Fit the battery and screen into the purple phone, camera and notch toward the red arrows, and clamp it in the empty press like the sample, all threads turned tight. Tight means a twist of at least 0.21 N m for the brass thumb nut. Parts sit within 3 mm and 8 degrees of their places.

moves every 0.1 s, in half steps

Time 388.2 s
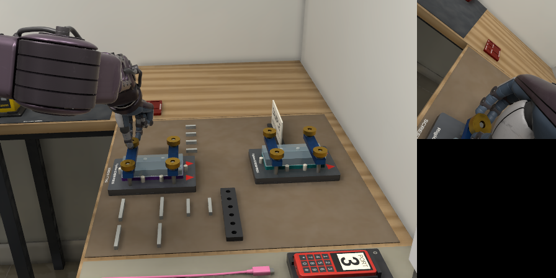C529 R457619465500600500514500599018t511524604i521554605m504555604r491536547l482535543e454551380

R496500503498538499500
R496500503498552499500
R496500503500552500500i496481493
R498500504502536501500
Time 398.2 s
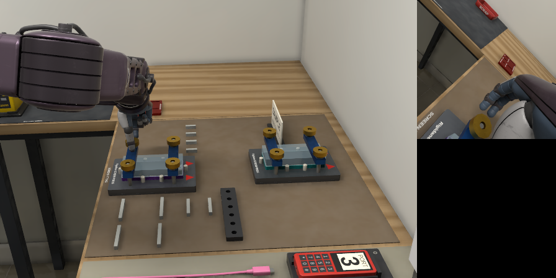C529 R457619465500600500489500599039t511513604i520565605m505565605r492533551l482533547e455550381

Rt501501500
Rr500501503l500500501
Rr500500502l500500501
Rl500500501
Rl500500501
Rl500500502
Rt501501500i500499500m500499500
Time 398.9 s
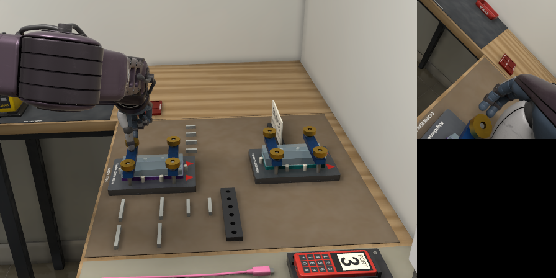C529 R457619465500600500489500599037t512514604i520564605m506564605r492534555l482533549e455550381

R497498501500488500500
R498498499500472500500
R498498499500460500500
R498500499500456500500
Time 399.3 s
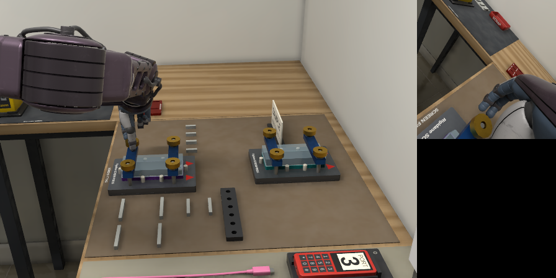C529 R457619465500600500471500596035t513515604i520563605m506563605r492534556l482533550e456551382

R499498502500466500500
hold
hold
R497500501t500502500i500497500m500497500
Rt500505500i500495500m500495500
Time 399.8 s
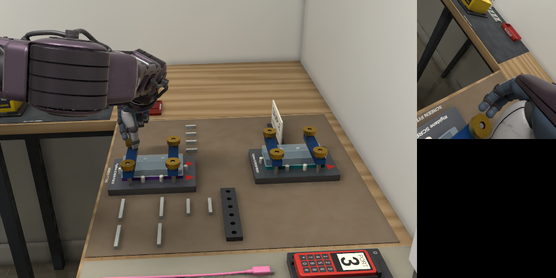C529 R457619465500600500461500592035t513515604i520562605m506562605r492534556l482533550e456553384

R497500501i500495500m500495500
Rt500504500i500494500m500494500
Rt500504500i500494500m500494500
Rt500504500i500494500m500499500
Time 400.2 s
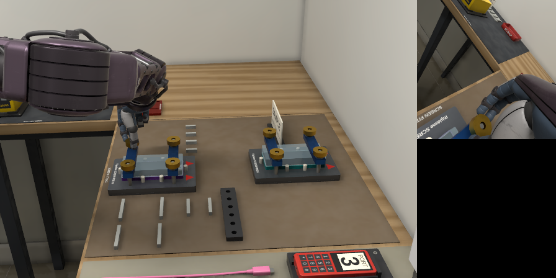C529 R457619465500600500461500592023t513520604i520556606m506557606r492534556l482533550e456553384

Rt500504500
Rt500507499i499496499m499494498l501500499
Rt501518494i498490496m499488495r500500498l501500498
Rt502522492i498488495m499486494
Rt502523491i498487495m500486494r500500497l501500498
R499500502501514498500t503525490i498487495m500485494l500500498
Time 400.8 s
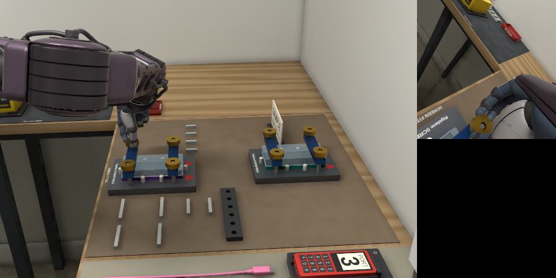C529 R457619465500600500461500592018t513523604i520553605m505556605r492534553l483533548e456553384

R499500502501532498500r500500498
R500498500500548500500t503525490r500500498l500500498e492478485
R500500500500552500500t504528488i497486495m498483493r500500498
R501500503498552499500t506528488m498481492r500500498l501501498
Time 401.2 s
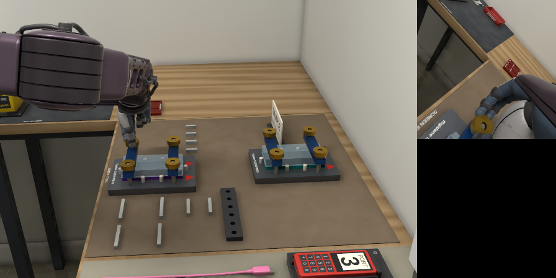C529 R457619465500600500485500599018t509524604i521552605m507557606r492533551l482533546e455550381

R501500503500554500500t508528488m498480491r500500498
R504500502500554500500t511529488r500500498l500500498
R504500502500554500500t514529487r500501498l500500498
R506500501498554499500
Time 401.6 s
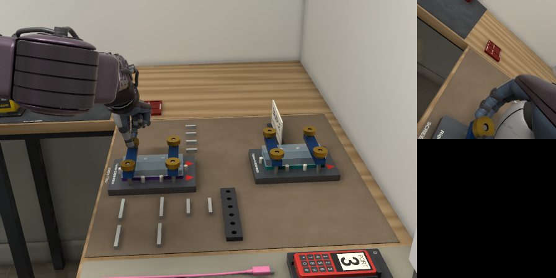C529 R456619465500600500519500598016t503524603i520549604m508557606r492534549l482533544e454552380

R506500501498556499500t518529487i497490496m496479490l500501499
R508498502498544499500t520529487m496478489r500501499
Rt522529487
R512500499499510497500t511527488l500501500
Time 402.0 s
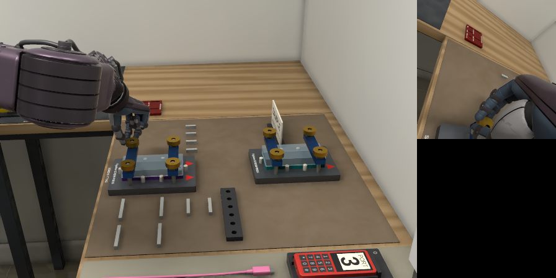C529 R455619466499600500543500590009t517530602i519547604m506557606r492535548l482534543e455555380

R511500494t496515493i498490496m498480492r499501499
Rt494510496i499487495
Ri499487495m499485494
Rt495512494i498486495m500484493r500501500
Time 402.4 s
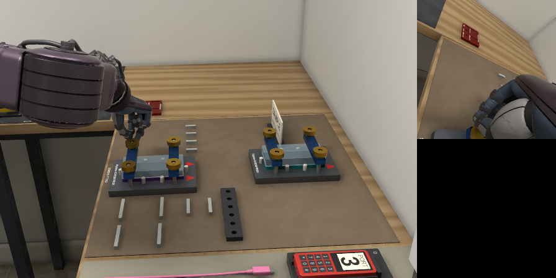C529 R457619466500600500545500589000t522542598i520546604m504549605r491536547l482535543e455556380

R503500493t495513493i497486494m500483492
R502496492t495514493i497485494
R501490494i497485493
R498484495i497484493m498484492
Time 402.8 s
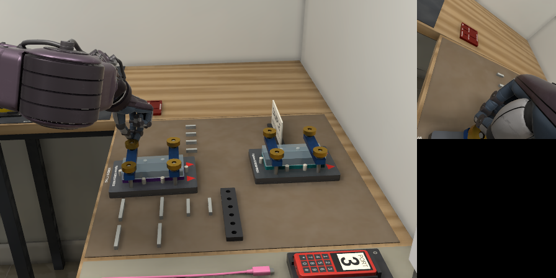C529 R457618466500600500545500589000t520543599i519547605m506547605r491536547l482535543e455555380

R498482495t497514492i497483492
R495484496i494484493
R496484498t498515492i493483493
R497490501t501514492m500498499
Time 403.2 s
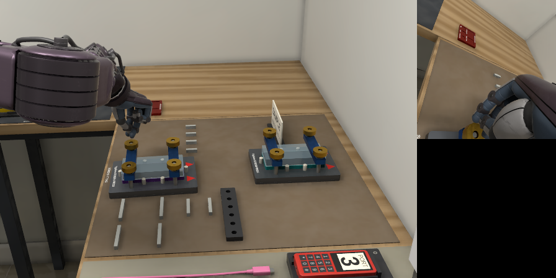C529 R457615465500600500545500589000t514545598i521543605m504533598r491536547l482535543e454554379

Ri495485494m500498500
Rt502513493m500497500
Rt502508496i496490496m500499501r500501499l500500499
Rt501501500i499493498m500504503r500501498
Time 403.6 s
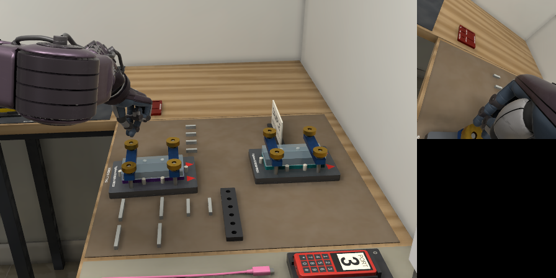C529 R457614465500600500545500589000t512546598i518541605m504532598r491536547l482535543e454553379

Rt501494502i502497499m500508504l500501498
Rt500490503i503499500m500510505r500500499l500501500
Rm500509505r500499502l501499502
Rr500499503l501498503
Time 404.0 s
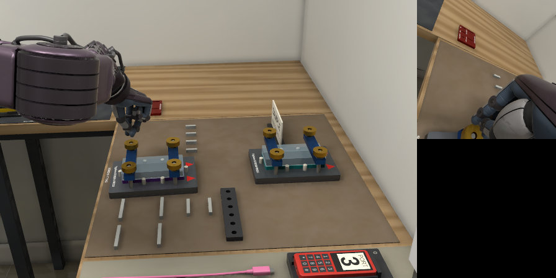C529 R457614465500600500545500589000t513543599i521542605m504533599r492537546l481536542e454553379

Rt498492502i500499500r500498504l501498503
Rm499509505l500499502
R498500499t498492502l500500502
Ri501500500m499509506r500500501
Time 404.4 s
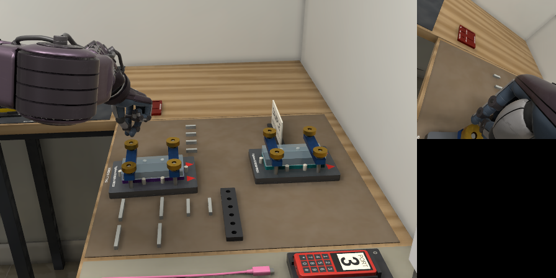C529 R457614465500600500545500589000t513542598i522541605m504533598r492535550l482534545e454553379

Rt497492502
Rt497492502i501501500
Rt496486503i501507501m499516506r500500502l500500501
Rt496477504i502516503m498522506
Rt496474503i501522503m498529506l500500501
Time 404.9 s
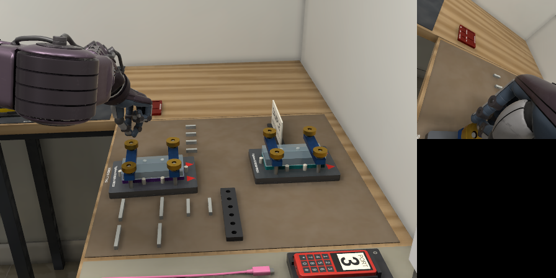C529 R457614465500600500545500589000t512532600i523546606m503545604r492535552l482534547e454553379

Rt499482502m500519502r500500502l500500501
Ri499508499l500500501
Ri499507499m502504500r500500502l500500501
Rt501499501i498505498m502501500l500500501
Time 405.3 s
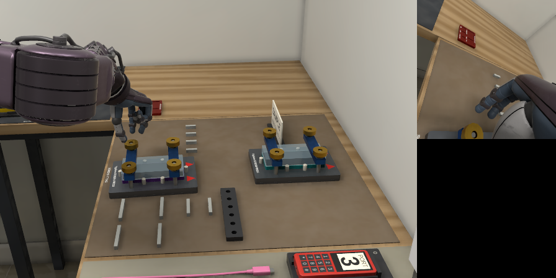C529 R457614465500600500545500589034t511515602i522560608m503564606r492535553l481534548e454553379

Rt501500501i499504498r500499502l501499502
Ri499501499l501499502
Rt501501501m500499500
Rt501501501i499499499m500499500
Rt501501501
hold
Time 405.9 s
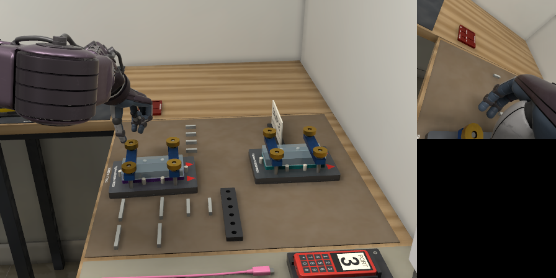C529 R457614465500600500545500589035t512515604i520563605m505563605r492534556l482533550e454553379

hold
R499490502500490500500
R497482501500480500500
R498484499500468500500
R497492496500462500500
